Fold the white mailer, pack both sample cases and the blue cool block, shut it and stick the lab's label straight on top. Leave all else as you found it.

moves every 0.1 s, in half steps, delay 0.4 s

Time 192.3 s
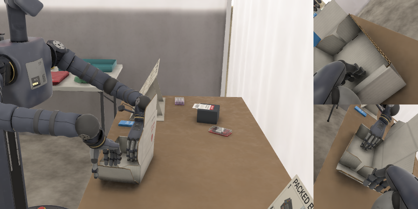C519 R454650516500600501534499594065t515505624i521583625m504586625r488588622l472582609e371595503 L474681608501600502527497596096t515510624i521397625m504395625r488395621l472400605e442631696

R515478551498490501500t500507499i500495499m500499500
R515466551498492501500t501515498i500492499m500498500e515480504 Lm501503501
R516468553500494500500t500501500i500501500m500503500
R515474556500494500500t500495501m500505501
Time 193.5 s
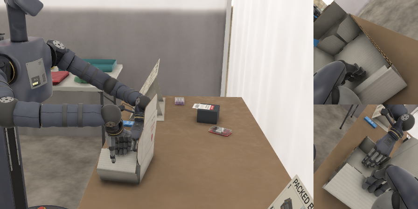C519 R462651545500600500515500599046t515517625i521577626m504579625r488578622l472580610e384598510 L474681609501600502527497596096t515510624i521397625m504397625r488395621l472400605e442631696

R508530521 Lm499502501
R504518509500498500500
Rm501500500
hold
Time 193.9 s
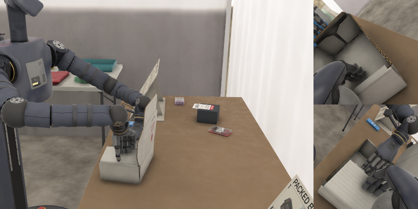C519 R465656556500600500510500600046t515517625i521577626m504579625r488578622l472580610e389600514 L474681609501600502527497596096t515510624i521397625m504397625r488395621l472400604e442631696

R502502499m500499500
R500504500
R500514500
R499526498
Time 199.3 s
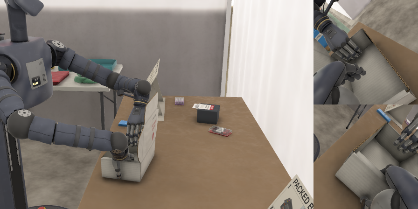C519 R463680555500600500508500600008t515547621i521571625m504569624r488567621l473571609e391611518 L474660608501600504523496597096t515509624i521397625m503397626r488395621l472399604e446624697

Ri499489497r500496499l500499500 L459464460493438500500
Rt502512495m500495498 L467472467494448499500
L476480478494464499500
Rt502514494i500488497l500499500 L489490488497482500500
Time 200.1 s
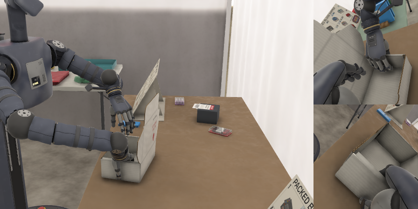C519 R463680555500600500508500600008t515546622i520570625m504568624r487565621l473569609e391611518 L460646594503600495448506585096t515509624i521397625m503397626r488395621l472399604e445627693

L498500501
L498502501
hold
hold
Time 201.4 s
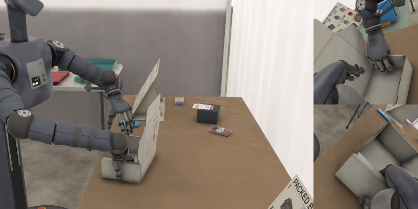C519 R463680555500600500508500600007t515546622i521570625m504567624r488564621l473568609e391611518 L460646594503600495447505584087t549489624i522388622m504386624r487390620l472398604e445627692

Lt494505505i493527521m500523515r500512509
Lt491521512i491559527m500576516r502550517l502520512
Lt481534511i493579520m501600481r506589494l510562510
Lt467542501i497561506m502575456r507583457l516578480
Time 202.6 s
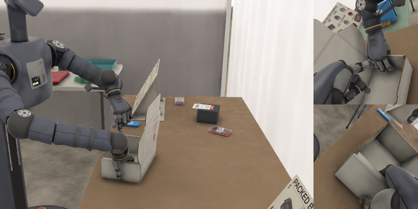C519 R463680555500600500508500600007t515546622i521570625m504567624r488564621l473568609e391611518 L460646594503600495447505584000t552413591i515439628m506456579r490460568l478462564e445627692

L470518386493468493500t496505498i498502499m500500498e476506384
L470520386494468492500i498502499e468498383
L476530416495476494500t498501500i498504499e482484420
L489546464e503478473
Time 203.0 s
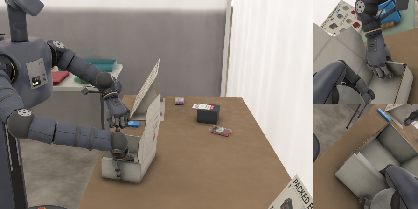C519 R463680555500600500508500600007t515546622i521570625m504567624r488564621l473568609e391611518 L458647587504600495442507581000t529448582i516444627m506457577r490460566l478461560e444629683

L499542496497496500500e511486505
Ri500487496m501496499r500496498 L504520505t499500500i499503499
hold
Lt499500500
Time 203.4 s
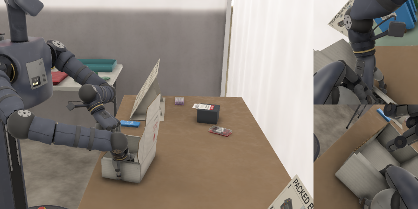C519 R463680555500600500508500600007t515546622i521569625m504567624r488564621l473568609e391611518 L452652562510599492425513565000t523456580i516447626m506457575r490460566l478461560e439628661

Li499501500
hold
hold
R500496503 Li499499500
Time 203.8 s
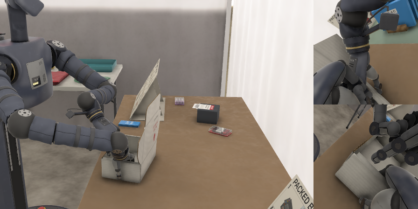C519 R463680555500600500508500600007t515546622i521569625m504567624r488564620l473568609e391611518 L452658562511599491424514563000t522456580i517451625m506457575r490460566l478461560e440626661

Li500499500
R500498500
hold
Li500498501
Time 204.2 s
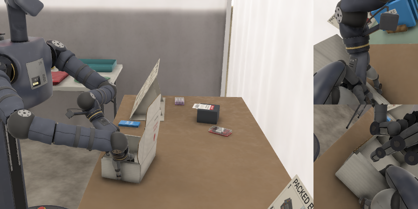C519 R463680555500600500508500600007t515546622i521569625m505567624r488563620l473568609e391611518 L452658562511599491424514563000t521456580i517453624m506457575r490460566l478461560e440627661

Rt501510496i499489497m500497499 L500502500i500498501
Rt500507498i499492498m500498500r500498499 L500506503500502500500
Rt500505498i499494498m500499500r500499500 L500512503
Rt500504499i500495499m499500500 L500512503
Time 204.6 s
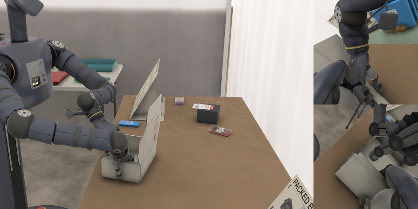C519 R463679555500600500508500600007t515546622i521569625m505567624r488563620l473568609e391611518 L452658562511599491424514563000t521456580i518454624m506457575r490460566l478461560e440627661

R500500500t500504499i500496500 L501510502
Rt500503499i500497500r500499500 L501510502
Rt500504499i500496499m500499500 L501510502
R500500500r500499500 L501510502
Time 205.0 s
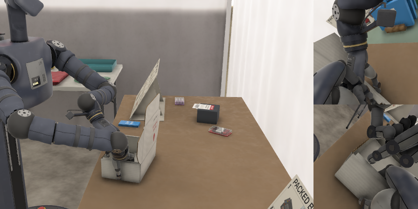C519 R463679555500600500508500600008t515545623i520569624m504567625r488564620l473568609e391611518 L452660562510599491424514564000t521456580i518453624m506457575r490460566l478461560e440627662

L500514503i499499500
R500500500 L500518503
Rt500504499i500497500 L501522504
L501524504i499498501
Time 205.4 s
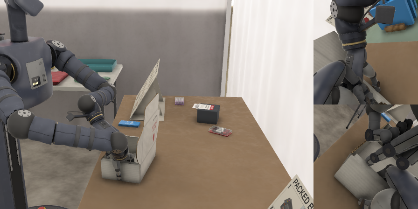C519 R463680555500600500508500600010t515544624i521570625m503568625r488564621l473568609e391611518 L452661562511599491424514564000t521456580i518453624m506457575r490460566l478461560e440628662

Rt500503499i500499500r500501501 L501528504i499499501
R501502502t501502499 L501532504i499497501
L501534504
R502504499t501504499r500499500 L501534504
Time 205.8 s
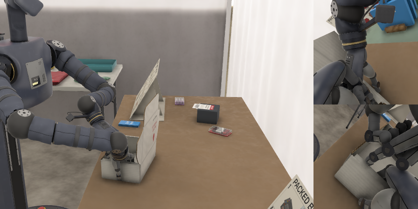C519 R463680555500600500508500600008t515544624i521568625m504567625r488563621l473568609e391611518 L452661562511599490425515564000t521456580i517454624m506457575r490460566l478461560e440629663

Rt501506498 L500536503i499496501
Rt501507498i500499500 L500536503
Rt501507498i500498500
Rt501508497m500499500 L501536504i499495502
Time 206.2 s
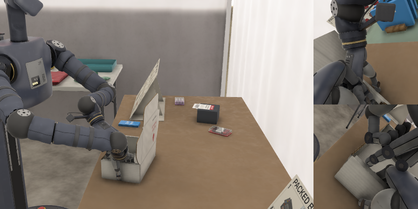C519 R463680555500600500508500600009t514543624i521568625m504567625r488564622l473568609e391611518 L452662562512599489425516564000t521456580i517454624m506457575r490460566l478461560e439629663

hold
Ri500497499 L501534504
Rt502508497r500499500 L500530503i499495502
L501524502i499494502
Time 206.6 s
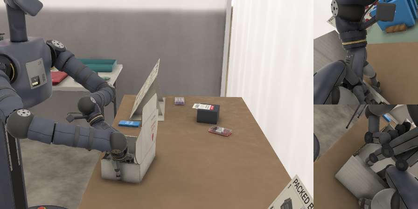C519 R463680555500600500508500600007t514545624i521567625m504567625r488563622l473568609e391611518 L452662562512599489425516564000t521456580i518454624m506457575r490460566l478461560e439629663

L500514500
L500504500
L502490499
L500472497i499496501e510480493
Rt500507498 L499452498i500501500
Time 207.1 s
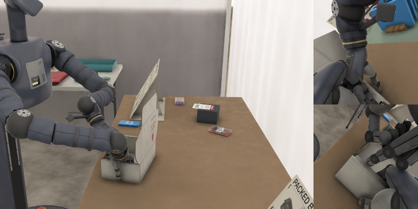C519 R463680555500600500508500600007t515545624i521567625m504566625r488563622l473568609e390611518 L452662562512599489425516564000t521456580i517453624m506457575r490460566l478461560e439629663

L498448501i501504499
L500468500
Rt500503499i500497500
L500500500
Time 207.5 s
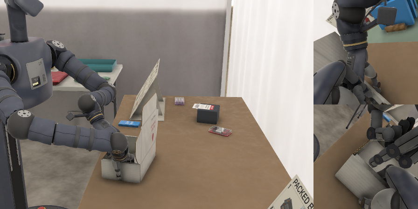C519 R463680555500600500508500600006t515546623i521568625m504566625r488563622l473568609e390611518 L452659562510599491424514564000t521456580i516448626m506457575r490460566l478461560e440627662

hold
Ri500498500
Rt500501500i500499500
Rt500499500i500501500m500501500r500501500l500501500
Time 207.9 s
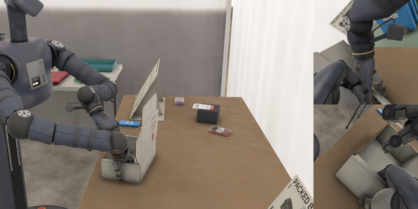C519 R463680555500600500508500600006t515546624i521568625m504566625r488563622l473568609e390611518 L452652562510599491424514564000t521456580i517452625m506457575r490460566l478461560e442624661

R500500500t500498500i500503500m500503500r500503500l500503500
Rt500497500i500504500m500504500r500504500l500504500
Rt500494500i500505500m500505500r500505500l500505500
Rt500478501i500512500m500512500r500511500l500510500
Rt500477501i500509500m500510501r500509500
Rt500482500i500504500m500504500l499505500
Ri500498500m500497500l499499500
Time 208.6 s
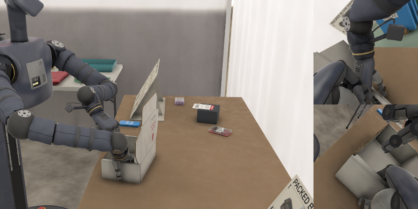C519 R463680555500600500508500600011t515544624i521571625m504569625r488566622l473570609e390611518 L452652562510599491424514564000t521456580i517452625m506457575r490460566l478461560e442624661

Ri500495500
Ri500495500
R500494500
R498478501
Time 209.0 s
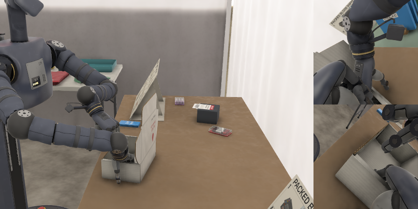C519 R463680555500600500508500600044t515522625i521581626m504579625r488576622l473579609e390611518 L452652562510599491424514564000t521456580i517452625m506457575r490460566l478461560e442624661

R498456501
R497420502t500499500e493458480
R495394504e491446477
R494404502e492454481
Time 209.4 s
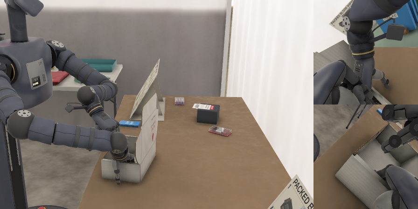C519 R463680555500600500508500600042t515519624i521576626m504575625r488576622l472578609e390611518 L452652562510599491424514564000t521456580i517452625m506457575r490460566l478461560e442624661

R499412508 Lm500499500
R504428509
R507442513 Lm500498501
L515548507510498510500m500497503
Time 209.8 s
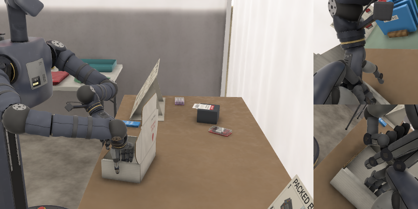C519 R462667554499600499509501600042t515519624i521575626m504575625r488576622l472578609e389604515 L452649561512599489425516564000t521456580i517452625m506458574r490460566l478461560e442623661

Lm500498502
R492494506499498496500i501503500 L511502505m500498502r500497504
R485492493499504496500 L521482526
R480490480499510496500i502504500 L534460554506500508500r500496504
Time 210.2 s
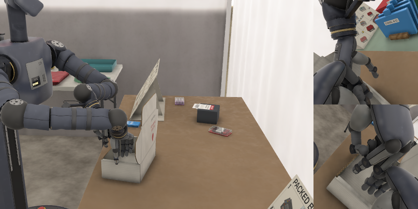C519 R463658554498600500510500600042t515518624i521575626m504575625r488576622l472578609e389600514 L451649562514598489425518564000t521456580i517452625m506459572r490461565l478461560e442624661

R475494466496512495500 L548432584506498508500
R469500451498514497500 L563412608504494509500m501499501r499500500e542456583
R476490453501520494500i500498500 L545410603503500510500m501501500r500501499
R474486447502526496500 L543408604505500506500
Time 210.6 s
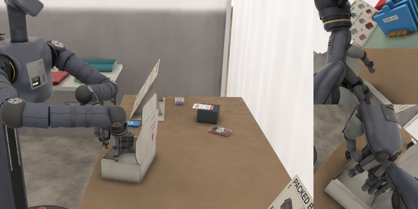C519 R462654554498600501513499599042t515518624i520575625m504575625r488576622l472578609e388599513 L451650564512599490425516564000t521456580i517452625m506456575r490461565l478461560e442624662

R472486444500526497500 L542408603505500506500m500501499
R473486445500526500500e446482477 L542408603505500506500
R474486447500528500500 L542410603505500506500
R475486449500528500500 L543410604506500505500
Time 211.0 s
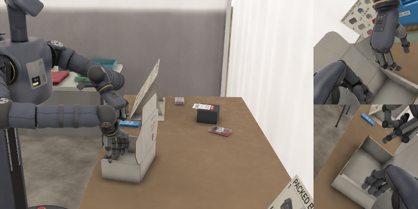C519 R458653546499600500525501597043t515518624i522577625m504575625r488576622l472578609e379598507 L460634583508599493424510564000t521456580i517452625m506455575r490459567l478461560e450616677

R477488455500522500500 L542410603506500505500
R482490461500518500500 L540414597
R487492468500516500500 L532432578504500505500
R490494475500512500500 L523452555
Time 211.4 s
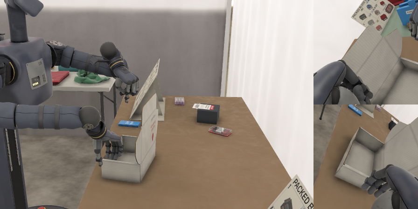C519 R453650535500600500542500591042t515518624i521576625m504575625r488576622l472578609e367595502 L468617602504600496424506565000t521456580i517452625m506456574r490459566l478461560e453607693

R492496486 L513476528
R496500495500502500500
hold
R500500500
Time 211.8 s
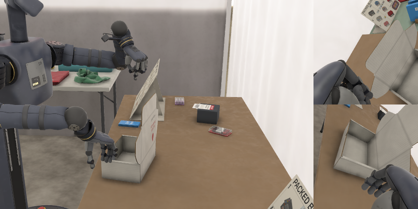C519 R448647525500600500557500582042t515518624i521576625m504575625r488576622l472578609e359594499 L477598625501600499424501565000t521456580i517452625m506456574r490459566l478461560e453598705

hold
hold
B504500499
B516500495
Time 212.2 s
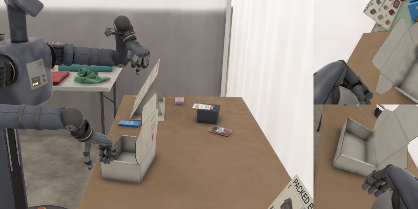C519 R447647523500600500560499580042t515518624i521576625m504575625r488576622l472578609e357593499 L478595629500600500424500565000t521456580i517452625m506456574r490459566l478461560e453596707

B531500489
B544499484
B554499481
B559499481
B559499482
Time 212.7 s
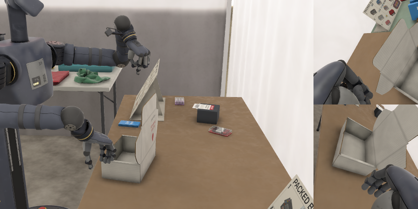C519 R448646522501600500560499580042t515518624i521576625m504575625r488576622l472578609e359593498 L479594628500600500424501565000t521456580i517452625m506456574r490459566l478461560e456596706

B554499482
B546499485
B533500489
L494496502 B518500494
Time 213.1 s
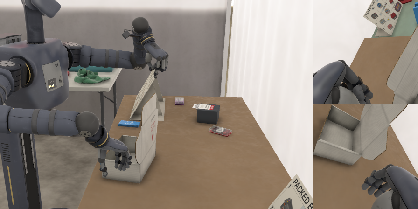C519 R461647512500600500563500577042t515518624i521576625m504575625r488576622l472578609e372593491 L498595615500600500427500568000t521456580i517452625m506456574r490459566l478461560e480596693

hold
hold
hold
hold
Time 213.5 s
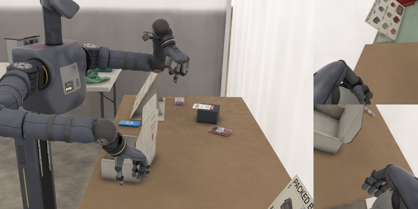C519 R477647498500600500567500574042t515518624i521576625m504575625r488576622l472578609e384593484 L519595600499600500431499572000t521456580i517452625m506456574r490459566l478461560e501596681

hold
hold
hold
hold
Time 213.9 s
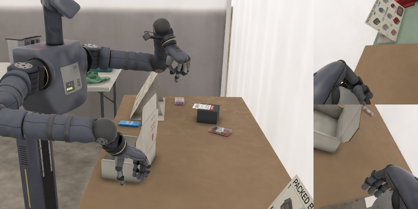C519 R476646498501600500568499574042t515518624i521576625m504575625r488576622l472578609e385593483 L518594599500600500431500572000t521456580i517452625m506456574r490459566l478461560e502596680

Lt500500502i499497501m500500501
Lt499502518i499483504m500499512r500501505l500501501
Lt496519539i500462504m499486535r499500524l501503514
Lt495542541i501452500m498463546r497474550l499490539
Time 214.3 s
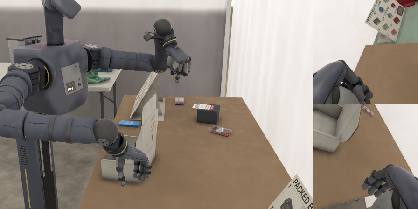C519 R477647498500600500568500574042t515518624i521576625m504575625r488576622l472578609e385593483 L519595599500600500431500572000t521456580i517452625m506456574r490459566l478461560e502596680

Lt495552524i504465497m498443536r497446550l494457546
Lt498537506i504477495m499458517r498436529l493437528
Lt499518498m500475502l496446504
Lt499508498m500488499r501483498l500475495
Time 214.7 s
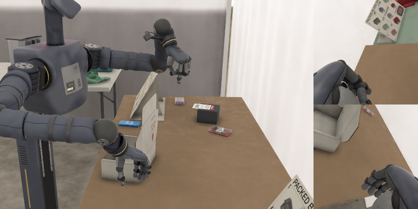C519 R477647498500600500568500574042t515518624i521576625m504575625r488576622l472578609e385593483 L519595599500600500431500572000t521456591i516442627m506457582r490460569l478462560e502596680

Lr500494499l501492497
Lr500497499l500497499
Lt500501500l499496498
Lt500498501i500501501m500502501r500500499l499500500
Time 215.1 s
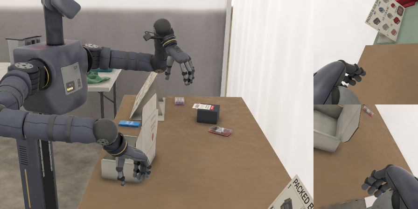C519 R477647498500600500568500574042t515518624i521576625m504575625r488576622l472578609e385593483 L519595599500600500431500572094t516508624i521396624m504402626r487399623l472406607e502596680

L517510507500494500500t500490501i500510501m500510500r500509500l500504502
L543524518500482500500t500488501i500509501m500512500r500512500l500508504
L571542530500470500500t500493501i500507501m500504500r500506500
L592554539500462500500m500501500r500504500
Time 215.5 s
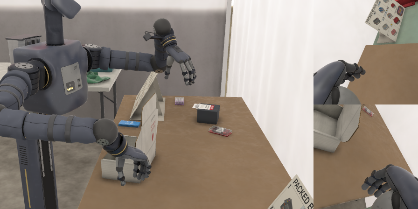C519 R477647498500600500568500574042t515518624i521576625m504575625r488576622l472578609e385593483 L519595599500600500431500572096t515513623i521394624m504394625r487393621l472397603e502596680

L598562548500456500500t500494501i500505501m500502500
L596566554500450497500t500498500i500502500
L586570564500446497500t500495500m500501500
L575574574500444497500t500502499m500501500
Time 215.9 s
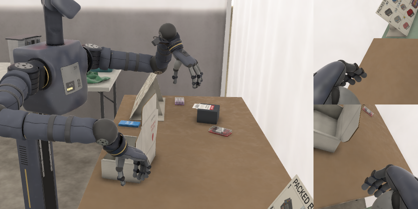C519 R477647498500600500568500574042t515518624i521576625m504575625r488576622l472578609e385593483 L530601604500600500421500561084t515502624i521404625m504403625r488403621l472404606e502599683

L570576580500442497500t500496500i500501500m500502500
L570576580500440497500t500502500i500500499m500501500
L569576579500440497500t500502500e491518514
L569576579500440497500i500499500
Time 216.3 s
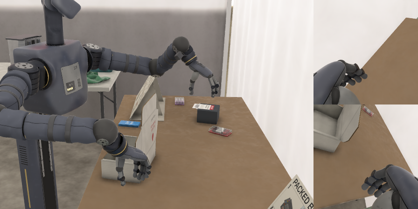C519 R477647498500600500568500574042t515518624i521576625m504575625r488576622l472578609e385593483 L549615616500600500404500528077t515498625i521406626m504405625r488405621l472404607e499604689

L570576580502440499500
L569576579500442500500
L566576581500442497500
L560576583500444497500
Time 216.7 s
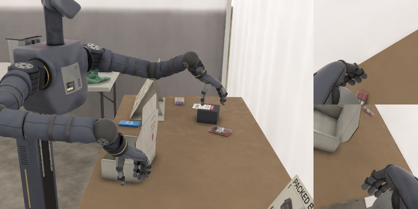C519 R477647498500600500568500574042t515518624i521576625m504575625r488576622l472578609e385593483 L564632634501600501401501484078t515499625i521406625m504407625r488405621l472404607e497609693

L543576590500448497500
L523576597500454497500
L508566590500464500500e492512513
L504550571500474500500e495506511
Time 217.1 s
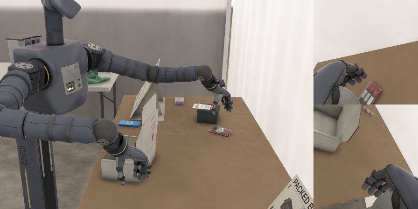C519 R477647498500600500568500574042t515518624i521576625m504575625r488576622l472578609e385593483 L577646649501600501414502448079t515500624i521406626m504407625r488405621l472404607e496613690

L502528543502484499500
L501512514502492499500
hold
hold
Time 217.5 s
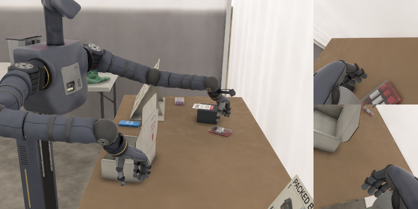C519 R477647498500600500568500574042t515518624i521576625m504575625r488576622l472578609e385593483 L583663671501600502438502422079t515500624i521406626m504407625r488405621l472404607e495617689

hold
hold
hold
L499498498
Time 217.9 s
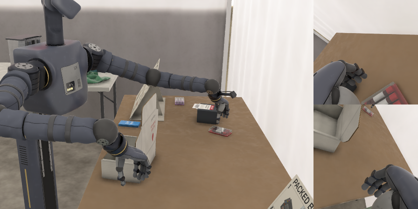C519 R477647498500600500568500574042t515518624i521576625m504575625r488576622l472578609e385593483 L583666674502600502443503418079t515500624i521406626m504407625r488405621l472404607e495617689

hold
L500498500
hold
hold
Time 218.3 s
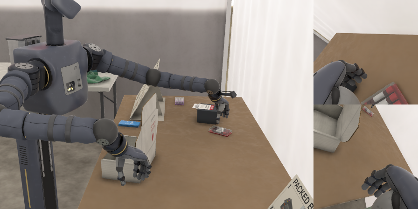C519 R477647498500600500568500574042t515518624i521576625m504575625r488576622l472578609e385593483 L583666674502600503442503418079t515500624i521406626m504407625r488405621l472404607e495617689

L500520497498502501500
L499542496498504501500
L500558497
L500560497500502500500
L500550497
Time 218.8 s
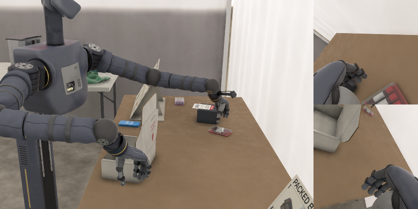C519 R477647498500600500568500574042t515518624i521576625m504575625r488576622l472578609e385593483 L583666674502600502442503418079t515500624i521406626m504407625r488405621l472404607e495617689

L500534500
L498516501
hold
hold
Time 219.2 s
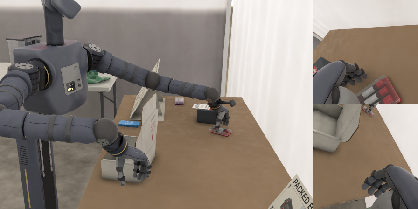C519 R477647498500600500568500574042t515518624i521576625m504575625r488576622l472578609e385593483 L583677673501600502441502420079t515500624i521406626m504407625r488405621l472404607e494621686

L500500500
Lt500496500i500503500m500504500r500505500l500510502
Li500504500m500505500l500512502
Lt500496500i500504500m500505500r500505500
